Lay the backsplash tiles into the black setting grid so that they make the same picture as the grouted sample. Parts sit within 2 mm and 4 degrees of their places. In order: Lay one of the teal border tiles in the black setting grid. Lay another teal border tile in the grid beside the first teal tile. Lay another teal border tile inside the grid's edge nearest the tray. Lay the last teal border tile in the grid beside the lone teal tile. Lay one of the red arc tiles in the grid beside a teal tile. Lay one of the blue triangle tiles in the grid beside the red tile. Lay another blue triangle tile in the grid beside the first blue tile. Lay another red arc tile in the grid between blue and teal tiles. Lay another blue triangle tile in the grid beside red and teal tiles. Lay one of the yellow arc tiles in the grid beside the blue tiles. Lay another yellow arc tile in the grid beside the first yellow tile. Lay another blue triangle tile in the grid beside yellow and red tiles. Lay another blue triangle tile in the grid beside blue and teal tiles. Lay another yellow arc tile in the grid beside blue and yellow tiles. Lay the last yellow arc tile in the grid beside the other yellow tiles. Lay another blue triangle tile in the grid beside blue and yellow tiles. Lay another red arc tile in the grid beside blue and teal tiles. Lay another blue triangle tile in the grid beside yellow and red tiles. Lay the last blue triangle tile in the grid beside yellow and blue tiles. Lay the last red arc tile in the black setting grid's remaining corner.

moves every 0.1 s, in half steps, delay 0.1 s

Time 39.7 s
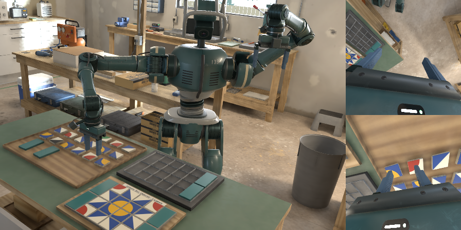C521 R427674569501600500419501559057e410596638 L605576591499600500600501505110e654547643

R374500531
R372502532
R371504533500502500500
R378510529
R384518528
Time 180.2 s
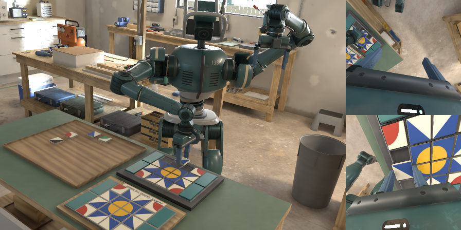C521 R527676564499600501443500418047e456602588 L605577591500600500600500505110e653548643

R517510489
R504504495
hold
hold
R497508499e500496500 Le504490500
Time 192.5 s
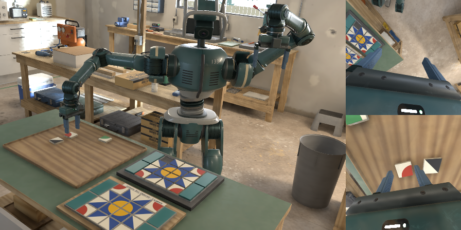C521 R391679626500600500449500414057e415601694 L605576591499600500600501505110e654547643

hold
R499500498
hold
R500500500
R500508500
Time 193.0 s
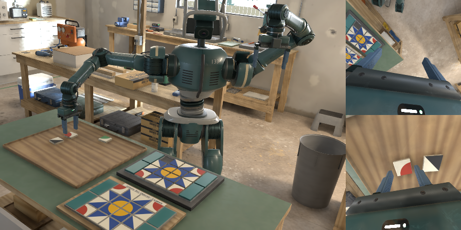C521 R390680626500600500449500414057e415601694 L605576591499600500600501505110e654547643

R500522500
R500530500
R500524500
R500514500
hold
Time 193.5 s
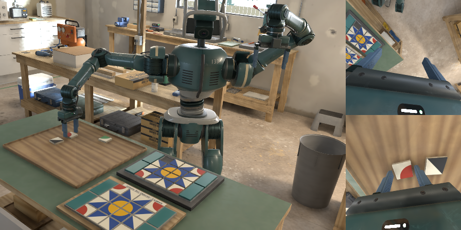C521 R390684626500600500449500414057e414601692 L605576591499600500600501505110e654547643

hold
R500500500500498500487
hold
hold
hold
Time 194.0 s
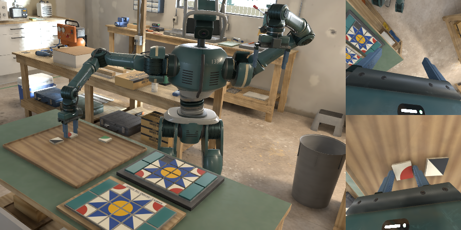C521 R390685626500600500450500413048e414601692 L605576591499600500600501505110e654547643

hold
R500500500500500500495
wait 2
R504484498
R512468494500502500500e505502509
R541452483500510500500e505500509
R572446470500520500500e502496504
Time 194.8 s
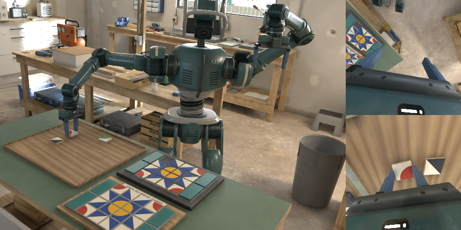C521 R392681626500600500449500414047e415601693 L605576591500600500600500505110e654547643

R603458456499534498500e495496491
R621476447499546498500e486498469
R629492445501552497500e479502450
R628498443502554499500e474508432
R631500444500556500500
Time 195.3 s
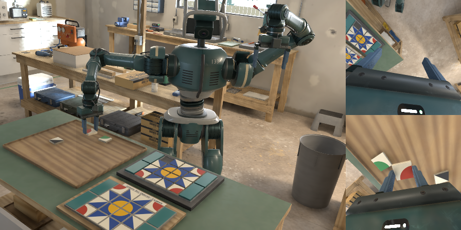C521 R420673614500600500422500437047e413600688 L605576591500600500600500505110e654547643

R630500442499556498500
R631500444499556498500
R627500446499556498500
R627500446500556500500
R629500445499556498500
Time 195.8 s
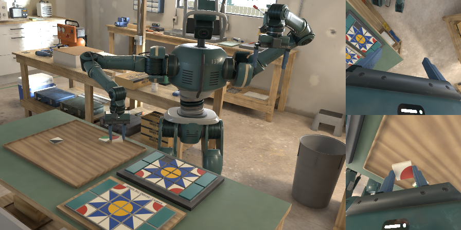C521 R454673600500600500402500481047e407600660 L605576591500600500600500505110e654547643

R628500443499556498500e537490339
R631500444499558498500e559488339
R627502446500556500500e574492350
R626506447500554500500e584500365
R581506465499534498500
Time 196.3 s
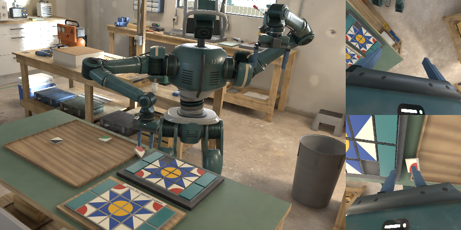C521 R487674586499600500404499530042e419597618 L605576591500600500600500505110e654547643

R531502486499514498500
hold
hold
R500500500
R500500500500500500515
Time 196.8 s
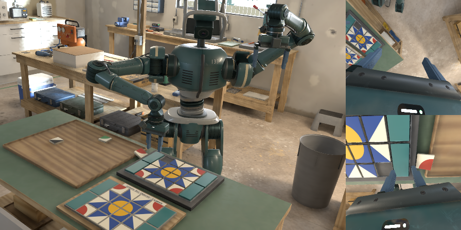C521 R494674583500600500408500540042e426598608 L605576591500600500600500505110e654547643

R496500502501490502500
R491500505505474504500
R484500508511452508500
R477500512514434511500
R472500515519424511500
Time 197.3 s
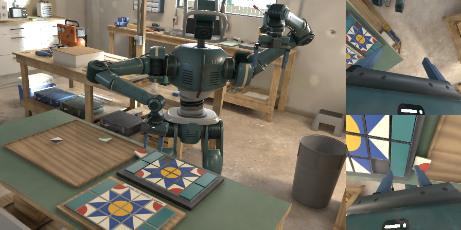C521 R492674584495600504402495517057e427597608 L605576591499600500600501505110e654547643

R470498516520420508500e508488494
R470500516523420506500
R470500516525420505500
R470504516527424504500
R472508515528428501500
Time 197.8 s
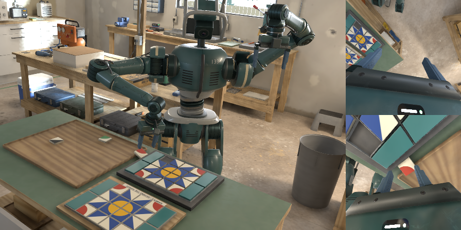C521 R484674588481597516415493447057e428596606 L605576591499600500600501505110e654547643

R479508511522446500500
R488508506513468498500
R493506504506486499500
hold
R500500500
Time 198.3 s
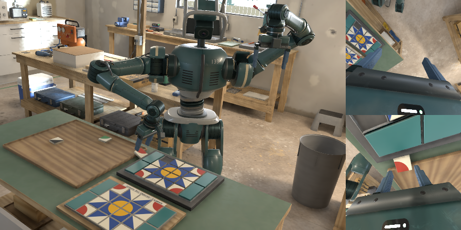C521 R480676590475594522438502421057e429597605 L605576591499600500600501505110e654547643

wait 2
R500506500500500504500
R498516501500498509500
R499528503502496508500
R500534500
R500530500501498502500
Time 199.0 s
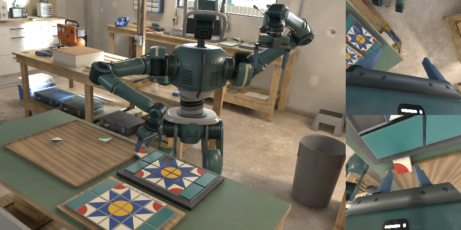C521 R480679590471593522439500421057e431598603 L605576591499600500600501505110e654547643

R500520500
R500512500
hold
R500500500
R500498500500500500486
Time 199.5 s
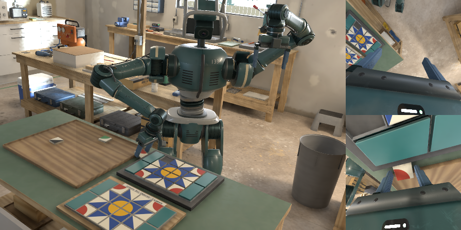C521 R480684590470593522440500420057e433601602 L605576591499600500600501505110e654547643

hold
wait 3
R500500500500500500495
hold
hold
R500486500e500486500 Le500500500
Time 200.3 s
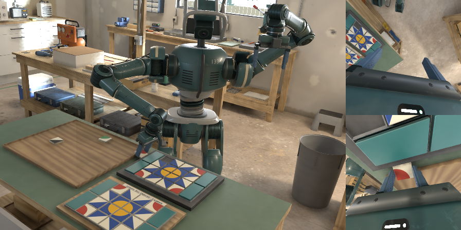C521 R480684590470593522440500420047e433600602 L605576591499600500600501505110e654547643

R500470500
R506454499
R515448494
R536458484499500498500
R559476474495500496500
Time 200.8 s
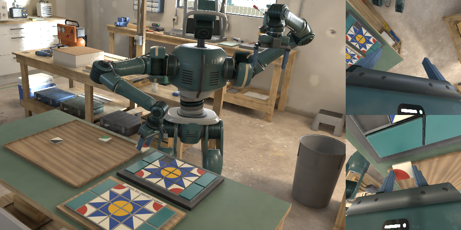C521 R482674589470593522440499420047e432596602 L605576591500600500600501505110e654547643

R577494462487498484500
R586506458478496471500
R586516458474496462500
R580524463474496462500e504514495
R560522472479498472500e504514498
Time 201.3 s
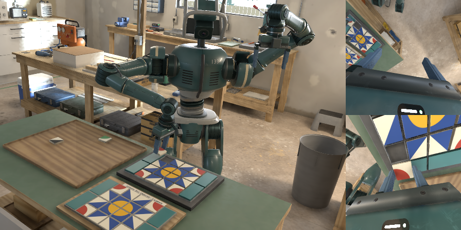C521 R502675580490599507442500419047e439597597 L605576591500600500600500505110e654547643

R536518484487498484500e507512496
R516510492
hold
hold
hold
hold
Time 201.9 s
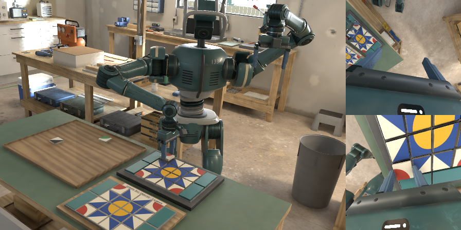C521 R509678576500600499442499418047e440599596 L605576591499600500600501505110e654547643

R498510501
R498518501502500499500
R498518501
R500510500
R500504500
hold
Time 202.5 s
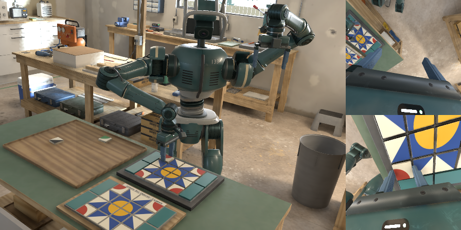C521 R508681577500600500443500418047e440601596 L605576591499600500600501505110e654547643

hold
R500500500500500500510
hold
hold
hold
R500498500
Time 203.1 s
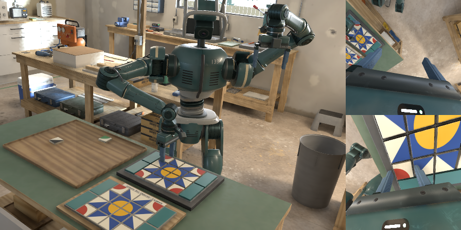C521 R508681577500600500443500418057e440601596 L605576591499600500600501505110e654547643

R502482499
R504460495
R518430477
R534410460
R550398440
